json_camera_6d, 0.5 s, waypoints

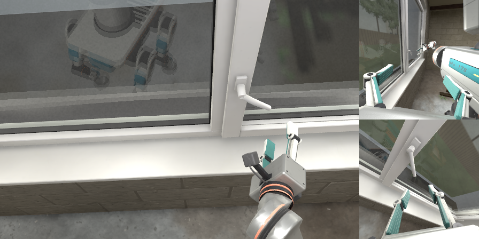R 232 44 888, 25 -55 79, 56 -58 -58, 60. L -519 249 747, 96 -26 14, 29 92 -25, 144. Camera 2004, -5 -41 -91
{"right": {"position": [0.232, 0.044, 0.888], "rotation": [-0.787, -0.595, -0.166, 0.564, -0.584, -0.584], "gripper": 0.060}, "left": {"position": [-0.519, 0.249, 0.747], "rotation": [0.061, -0.278, -0.959, 0.287, 0.925, -0.250], "gripper": 0.144}}

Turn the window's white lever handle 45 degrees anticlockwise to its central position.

{"right": {"position": [0.234, 0.045, 0.886], "rotation": [-0.785, -0.596, -0.166, 0.566, -0.583, -0.583], "gripper": 0.060}, "left": {"position": [-0.519, 0.249, 0.747], "rotation": [0.061, -0.278, -0.959, 0.288, 0.925, -0.250], "gripper": 0.144}}
